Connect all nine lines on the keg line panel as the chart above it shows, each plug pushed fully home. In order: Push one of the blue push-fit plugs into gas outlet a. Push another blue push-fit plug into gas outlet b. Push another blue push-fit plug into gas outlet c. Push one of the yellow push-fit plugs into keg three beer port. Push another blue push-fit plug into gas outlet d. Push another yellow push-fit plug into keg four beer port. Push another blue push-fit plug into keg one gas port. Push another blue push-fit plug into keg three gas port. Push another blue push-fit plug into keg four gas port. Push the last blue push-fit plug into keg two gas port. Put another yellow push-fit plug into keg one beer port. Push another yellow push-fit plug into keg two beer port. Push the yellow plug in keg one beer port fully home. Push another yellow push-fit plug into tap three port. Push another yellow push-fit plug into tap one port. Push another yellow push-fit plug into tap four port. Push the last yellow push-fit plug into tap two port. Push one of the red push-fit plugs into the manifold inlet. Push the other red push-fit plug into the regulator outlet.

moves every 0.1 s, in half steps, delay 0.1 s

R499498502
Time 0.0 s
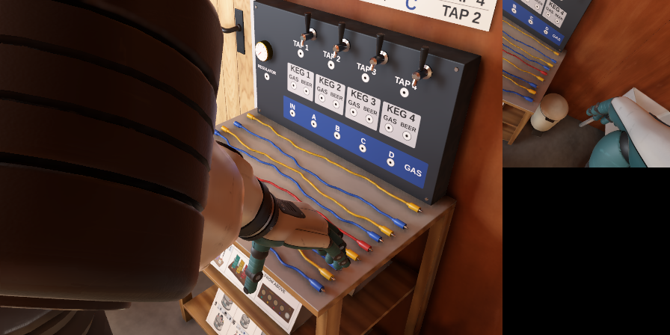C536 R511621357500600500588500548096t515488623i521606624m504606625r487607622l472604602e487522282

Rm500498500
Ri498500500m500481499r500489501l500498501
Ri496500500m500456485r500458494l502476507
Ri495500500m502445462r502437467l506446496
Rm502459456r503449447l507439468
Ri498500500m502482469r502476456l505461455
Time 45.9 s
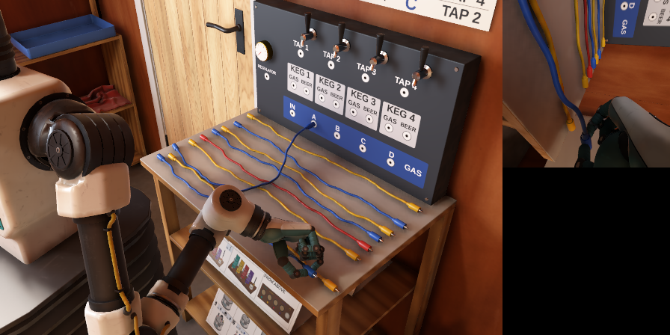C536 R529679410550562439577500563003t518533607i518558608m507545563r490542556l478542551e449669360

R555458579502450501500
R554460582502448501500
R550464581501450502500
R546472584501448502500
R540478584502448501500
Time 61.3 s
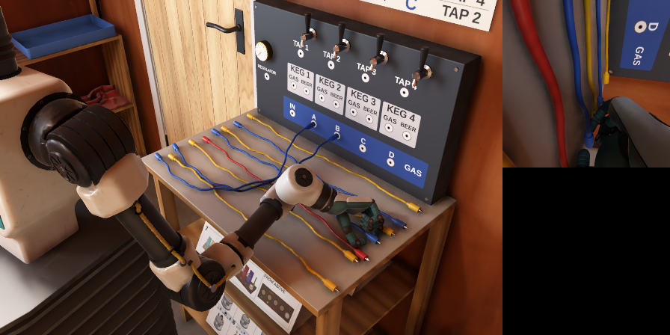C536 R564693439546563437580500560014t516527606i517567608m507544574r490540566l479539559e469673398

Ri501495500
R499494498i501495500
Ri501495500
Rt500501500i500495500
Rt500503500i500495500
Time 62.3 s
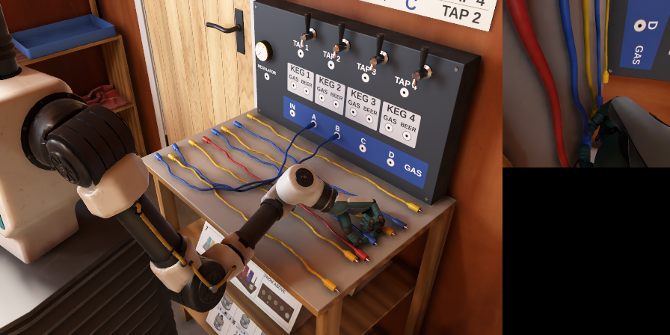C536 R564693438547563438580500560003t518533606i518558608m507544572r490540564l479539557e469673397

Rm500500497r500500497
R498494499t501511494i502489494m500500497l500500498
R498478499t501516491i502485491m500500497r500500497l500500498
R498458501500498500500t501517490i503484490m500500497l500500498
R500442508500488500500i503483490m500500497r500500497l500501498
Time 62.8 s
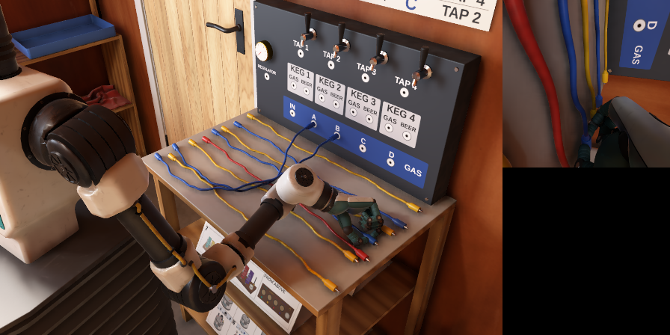C536 R564691438547563438580500560002t518533607i519558608m507544567r491540560l479539554e470672397

R503442516500474500500m500500497r499501498
R505450524500462500500l500501499
R506462527500454500500
R507468531501450502500t502518490m500501499r500501499l500501499
R507470531501450502500
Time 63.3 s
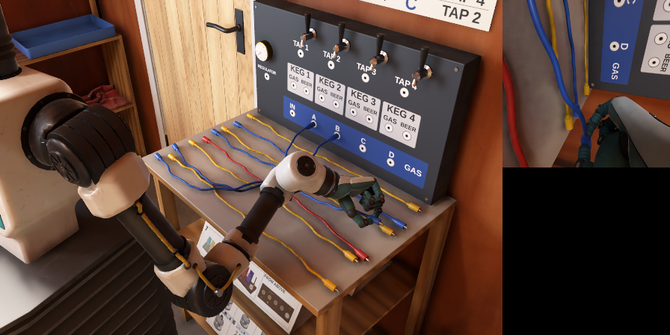C536 R566680444562563452561500579002t518533607i519557608m507544564r490540558l479540552e474670390

R507468531502450501500
R507470531502450501500m500501499r500501499l500501499
R507470531502448501500
R509472531501448502500
R513476529500448500500r500502499
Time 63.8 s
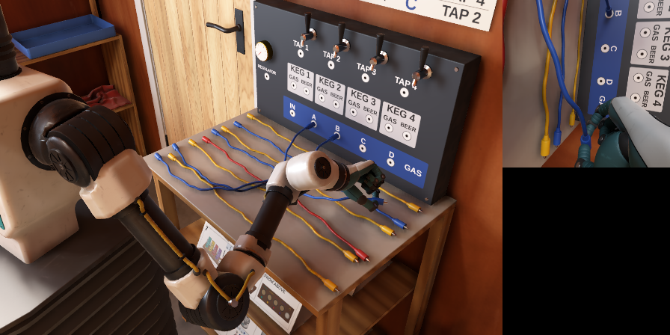C536 R569673453575564483522500598003t518533607i519557609m507545563r490542556l478542551e484663378

R517480528500450500500
R521488527501450502500
R525492526501448502500
R528498525501448502500
R529500527501450502500
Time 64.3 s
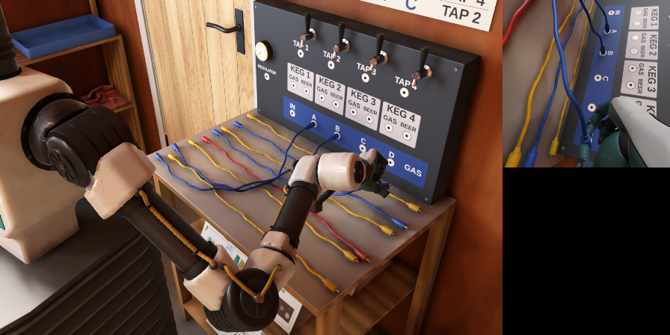C536 R574671461576564512483501599003t518533607i519557609m507545562r490543556l478542550e494654371

R522504537501450502500
R510504553500450500500
R486504577502450499500
R463502599502452501500
R444502613501456502500
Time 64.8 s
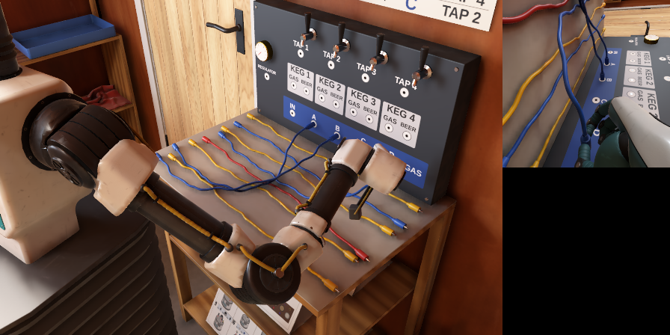C536 R577672473564564542445501583003t518533607i519557609m507545562r490543556l478542550e502649382

R440502612500466500500
R450510603
R466516588500502500500
R482520572498516501500
R493520554500524500500
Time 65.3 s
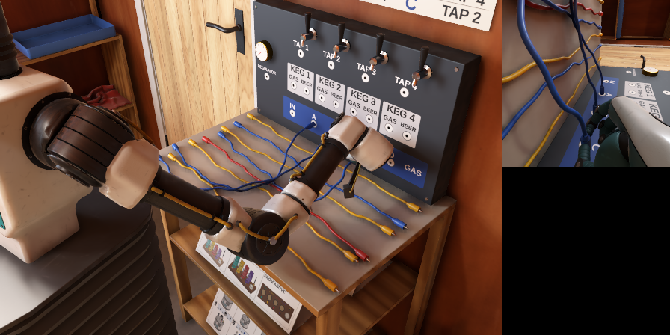C536 R565675499553564556427500569003t518533607i519557609m507545562r490543556l478542550e498653408

R499512530500518500500
hold
hold
hold
hold
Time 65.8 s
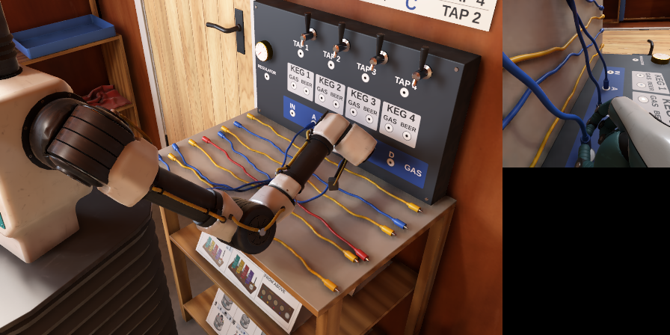C536 R565678507558564550435500576003t518533607i519557609m507545562r490543556l478542550e493655416

R498496501
hold
hold
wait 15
R501494502501500498500t504524484i504478483
R506494505t504526482i504477481
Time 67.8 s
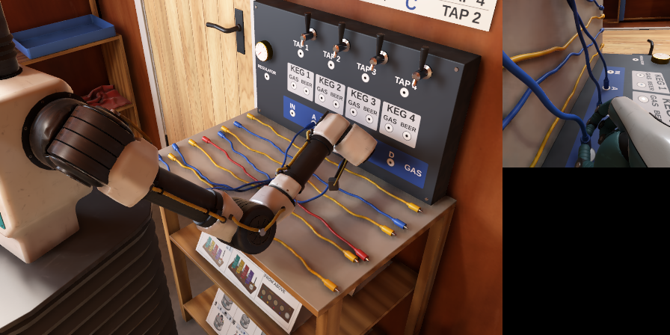C536 R565678507558564550435500576003t518533607i519557609m507545562r490543556l478542550e493655416

R506494507t504527481i505475481
R506496507
R506496507
R506494507
R506492507t504527480
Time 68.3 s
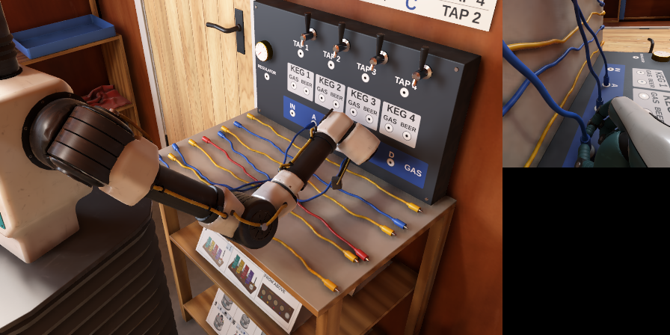C536 R567678508559564550435500576003t518533607i519557609m507545562r490543556l478542550e494653418

R508494506
R507494504
hold
hold
R509496502499494498500
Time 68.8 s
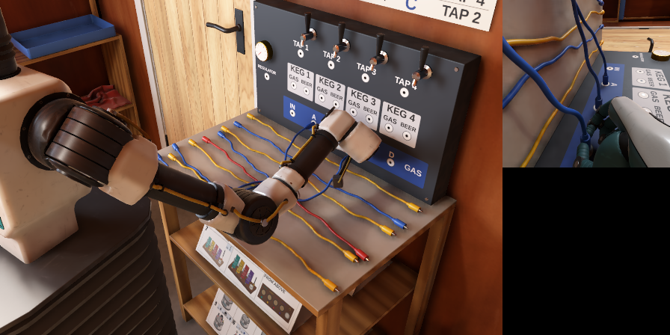C536 R568678509558564550435500576003t520534607i519557608m507545562r490543556l478542550e495652420

R511496501502490499500
R511496501507488504500
R509496502514490511500
R509494502519494515500
R509494503519496513500
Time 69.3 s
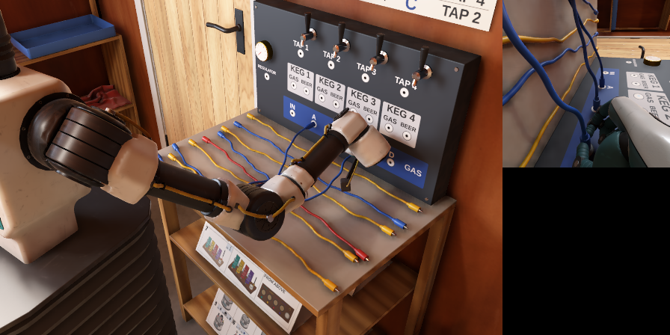C536 R568678509551563558429492570003t520534607i519557608m507545562r490543556l478542550e498649419

R510494505505496503500
R511494507491496492500
R509496510483496484500
R511496509482496482500
R514496511488496487500
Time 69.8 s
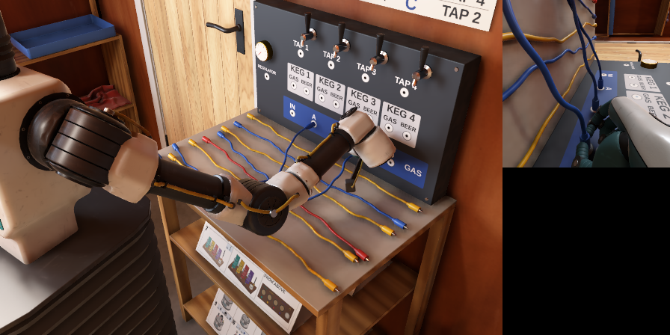C536 R569678509551564558426497567003t521534607i518558608m507545562r490543556l478542550e499647421

R514494512494496493500
R512496511
hold
hold
R502496501502508499500
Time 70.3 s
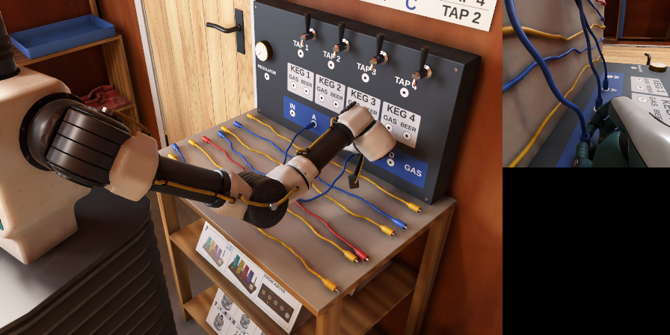C536 R569678510551564558425500566003t522534607i518558608m507545562r490543556l478542550e500645423

R495496497502516499500
R493496496
R492496494
hold
hold
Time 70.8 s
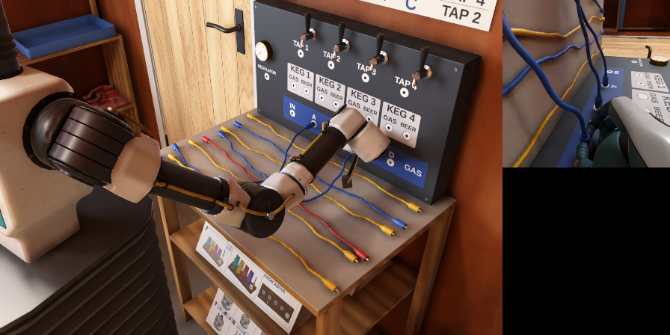C536 R569678510555563555430500571002t521534607i518557609m507545562r490543556l478542550e497649421

R497496497t500521487i505480486
R498496499t500508496i502492496
R500496500t500499500i500501500
R498490499t500497500i499503500
R489474491t501494501i499505500
R480458481500502500500t498489500i498511498m500499505r500498504l500498504
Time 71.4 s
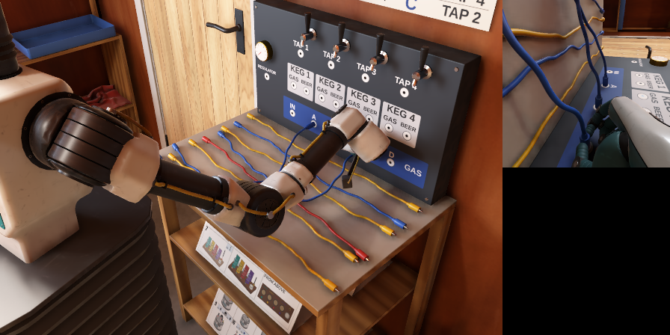C536 R569677510555564554430500571005t521532608i518559609m507545562r490543556l478542550e497649421

R471450465498510501500t497494500i499508499m500498507l500499503
R471448452497520503500t497498498m500498507r500498507l501498506
R479464444495534506500t498502499i500500499m499500506r500499504l500499502
R493482443496542507500i500499500m499500505r500500504l500500502
R502498445496548507500i500499500r500500502l500500502
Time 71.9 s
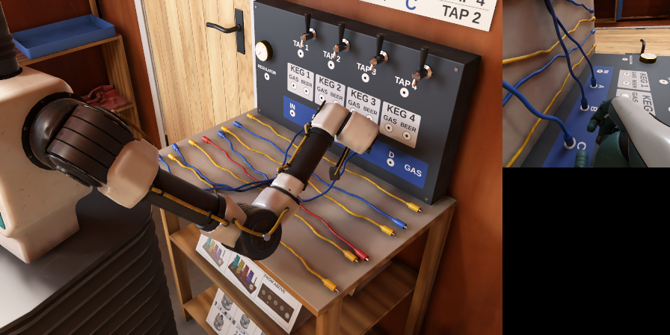C536 R564667499561566543442500582015t518526607i517568608m506544571r490541562l478540556e494657408

R506498444496548507500m500500502r500500502
R504500443496550507500r500500502
R504500443498550509500l500500502
R504502444498550509500r500499501
R506504444498548509500
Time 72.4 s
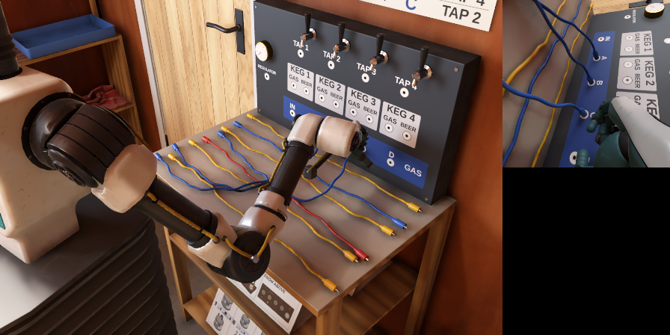C536 R566668485568571517476500597014t518526607i517568608m506543574r490541565l478540558e489661403

R507506446498548509500l501499501
R507508446498548509500
R507510446500550508500
R508512443500550508500
R509514445503550510500
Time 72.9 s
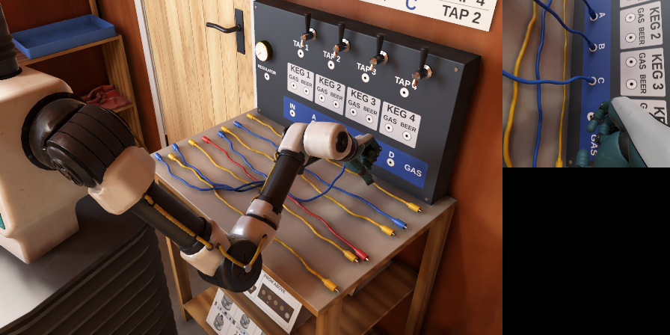C536 R569671469562577487521500598014t517526607i517568608m506543574r490540566l479539560e485664400

R510516445503548510500
R511518447504548507500
R510520445504548507500
R509518447504548507500
R508516452504546507500
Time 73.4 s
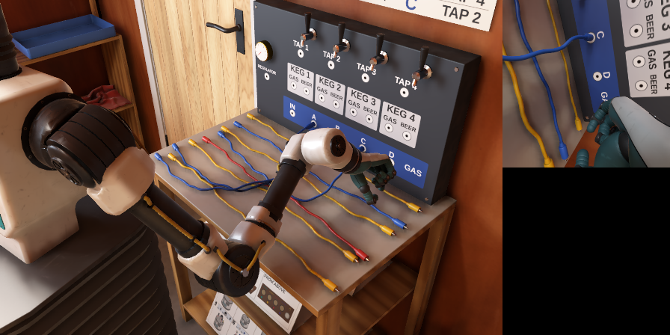C536 R571676456548582469555499583014t517526607i517568608m506543574r490540566l479539560e485665398

R507510460504536505500
R506508471503528503500
R501502483
R498500494500506500500
hold
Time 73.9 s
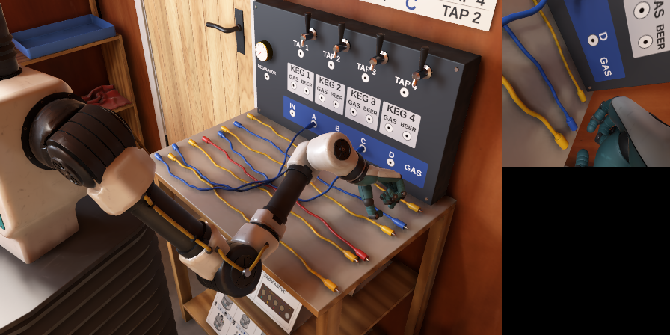C536 R573680447534585460576500565014t517526607i517568608m506543574r490540566l479539560e485664398

hold
hold
R498506501491498492500
R499518498483498486500
R501532498475498478500
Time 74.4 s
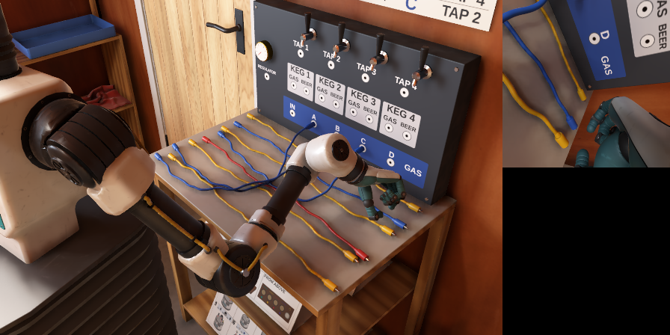C536 R573681447537582457576500565014t517526607i517568608m506543574r490540566l479539560e485665398

R503534497472498475500
R501540496472498477500
R498540494477500480500
R494538493486502488500
R490530495494504493500
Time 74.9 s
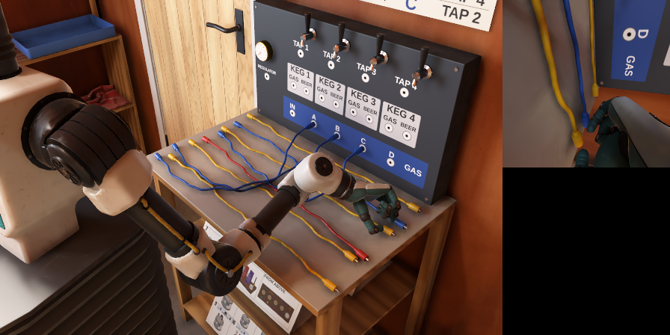C536 R574690445550564442576500565014t517526607i517568608m506543574r490540566l479539560e477669403

R493514496
hold
hold
hold
R499496498t501505500i501495500
R499494496
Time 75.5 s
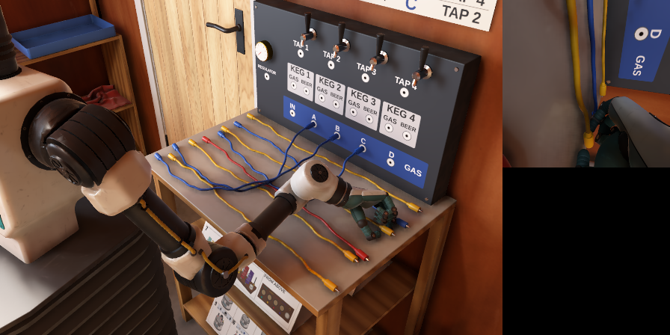C536 R573693445550563440577500564014t517526606i517567608m506543574r490540566l479539560e475670403

Ri501495500
R499494498i500495500
Rt500501500i500495500
Rt500501500i500495500
Rt500503500i501494500
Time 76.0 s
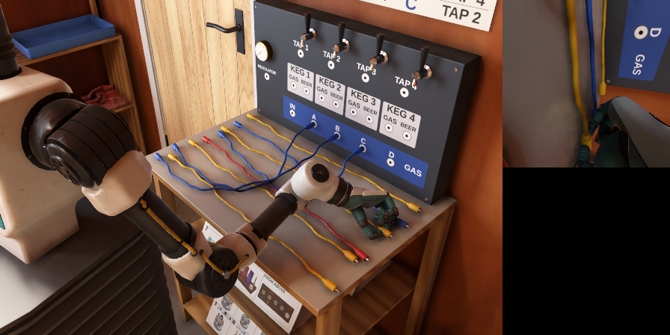C536 R574693444550563440577500564005t518532607i518560608m506543574r490540566l479539560e475670403

Rt500500499i500498499
Rt501504498i501496497m500500498r500501498l500501498
Rt501508496i502493495m500500497r500500497l500500497
Rt501509496i502492495m500500497l501500497
Rt500510495i501491495m500500497r500500497l501500497
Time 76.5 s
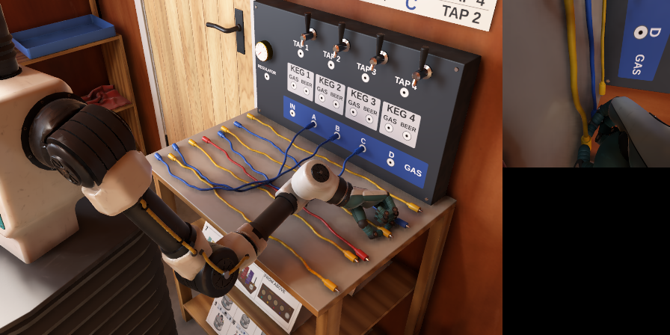C536 R574693444550563440577500564003t518532606i519558608m506544572r490540564l479539558e475670403

Ri501490495m500500497r500500497
R498486499t501514492i502486492m500500497l500500498
R498466499t501517490i503484490m500500497r499500497l500500498
R497446505500494500500i503483490m500500497l500500498
R500432513500482500500t502517490m500500497r500501497l500501498
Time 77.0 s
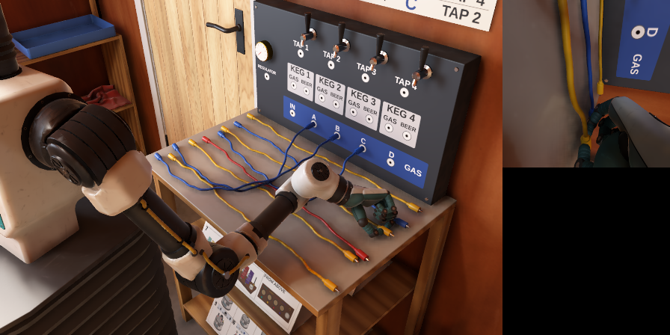C536 R574689444550563440577500564002t518533606i520558608m506544567r490540560l479539554e476669403

R502432520500468500500t502516492i502484491m500500497r500501498l500501498
R503438524500458500500
R502446529501452502500t502516490m500501498r500501499l500501499
R503448530502450501500t502518489i504483489l500501499
R503450530502450501500
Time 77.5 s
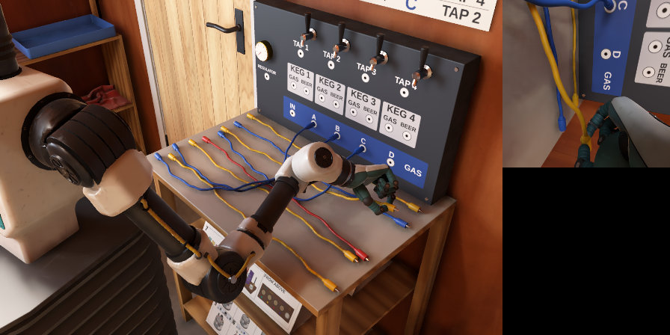C536 R575675451565563458553501585003t518533607i518557609m506544563r490541557l478541552e481667395

R503450532501448502500r499501499l500501499
R502450535501448502500
R500452535501448502500
R499454538502450501500
R498454540501448502500
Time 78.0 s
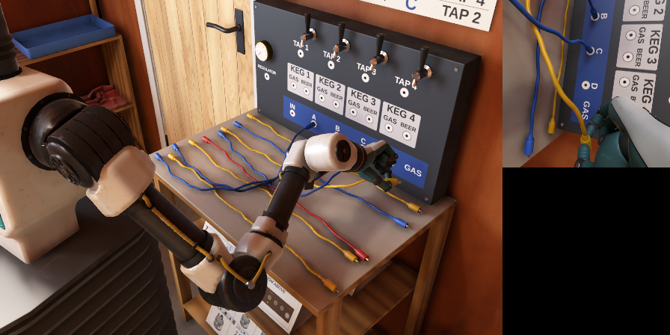C536 R576665459576564487517501599003t518533607i518557609m506545563r490542556l478542551e489661387

R497456545501448502500
R494458548500448500500
R489464553501450502500
R483466562501450502500
R474470575501450502500
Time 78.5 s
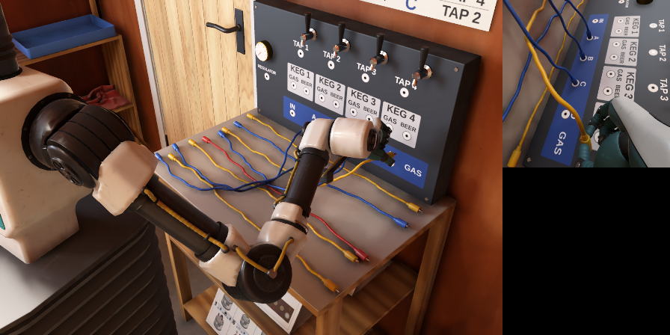C536 R575656472574564519474501597003t518533607i518557609m506545563r490542556l478542551e499652385

R463476591502448501500
R457486601502454501500
R463496599500464500500
R476506587500478500500
R491514567500490500500
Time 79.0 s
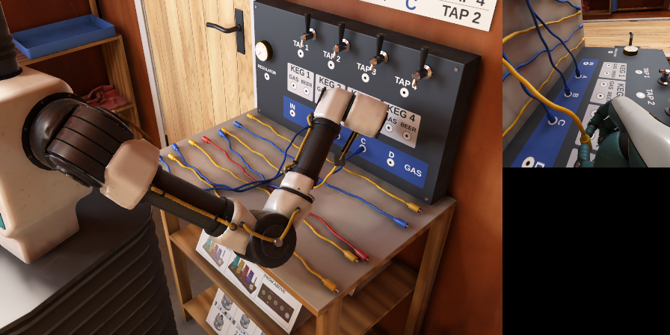C536 R567652497560564548437500578003t518533607i518557609m506545563r490542556l478542551e500650410

R498514542
R499506519
hold
hold
hold
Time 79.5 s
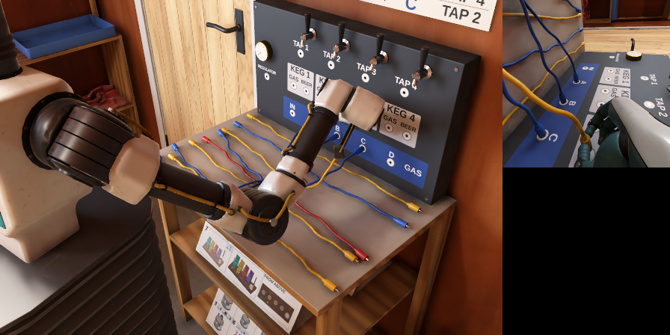C536 R566655505559564549436500577003t518533607i518557609m506545563r490542556l478542551e499649416

hold
hold
hold
hold
R501496502495500504500t502521486i505481486r500501500
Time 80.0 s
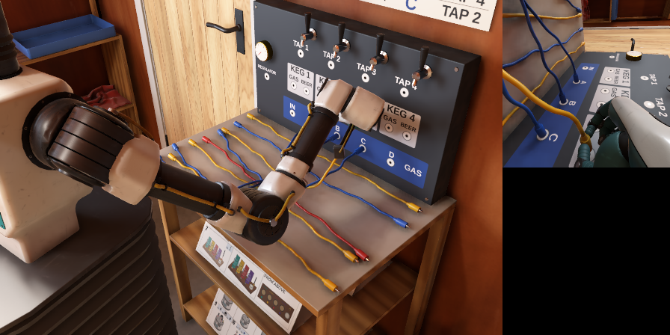C536 R566655505559564549436500577003t518533607i518557609m506545563r490542556l478542551e499650416

R506496505492498509500t503525482i506477482
R506494507t503526481i506476481
R506494507497500503500t503527481i506475481
R504494507
R506494507t503527480i506475480
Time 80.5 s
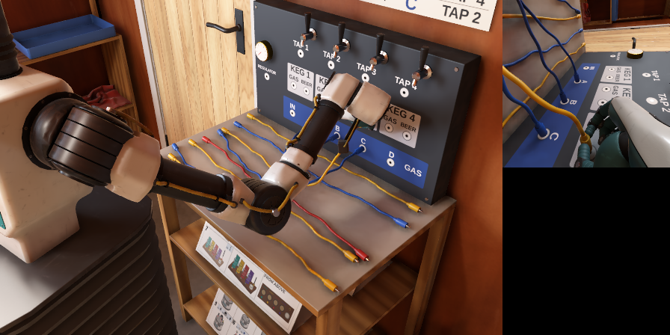C536 R568655506556568547435500576002t518534607i518557609m506545563r490543556l478542551e500646420

R508494506
R510492505
hold
hold
hold
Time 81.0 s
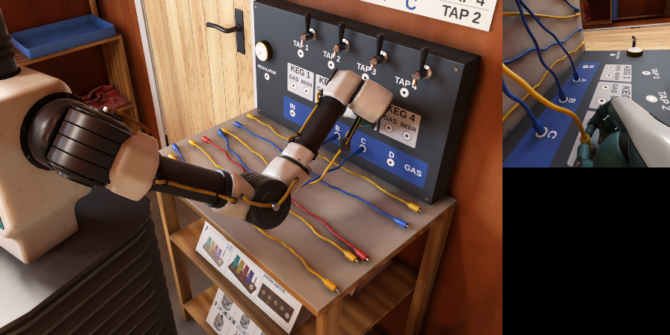C536 R569655507555569547435500576002t519534607i519558609m506545563r490543556l478542551e501645422

hold
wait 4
R505492503502496499500
R507492502502490499500
R509492502508490506500
R509494502516492510500
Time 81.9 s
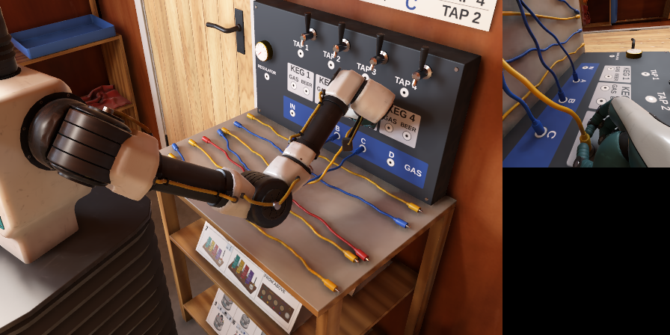C536 R569654507553569550432499573002t520534607i519557608m506545563r490543556l478542551e502643422

R509494503519494515500
R507494504519496513500
R508494506505496503500
R509494508493496490500
R509494510483496484500
